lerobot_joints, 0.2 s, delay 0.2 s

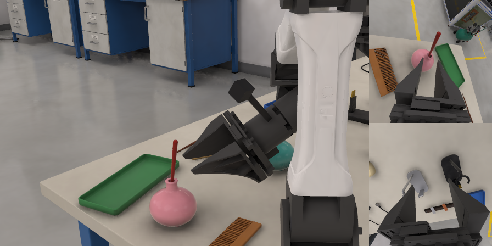R joints 1 27 73 83 91 0, 398 -295 916, -4 -2 -100, -2 100 -2, 75. L joints 37 6 131 64 145 -39, 291 320 901, 32 78 -54, 92 -13 37, 30. Camera -254 651 1206, 81 -47 -36, -52 -85 -5
{"right_j1.pos": 1.4, "right_j2.pos": 27.1, "right_j3.pos": 72.6, "right_j4.pos": 82.7, "right_j5.pos": 91.3, "right_j6.pos": 0.3, "right_grip.pos": 100, "left_j1.pos": 36.9, "left_j2.pos": 6.1, "left_j3.pos": 131.1, "left_j4.pos": 63.8, "left_j5.pos": 144.8, "left_j6.pos": -39.0, "left_grip.pos": 40}

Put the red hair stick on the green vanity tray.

{"right_j1.pos": 1.4, "right_j2.pos": 27.1, "right_j3.pos": 72.6, "right_j4.pos": 82.7, "right_j5.pos": 91.3, "right_j6.pos": 0.3, "right_grip.pos": 100, "left_j1.pos": 39.5, "left_j2.pos": 4.0, "left_j3.pos": 136.2, "left_j4.pos": 61.8, "left_j5.pos": 148.0, "left_j6.pos": -42.3, "left_grip.pos": 40}
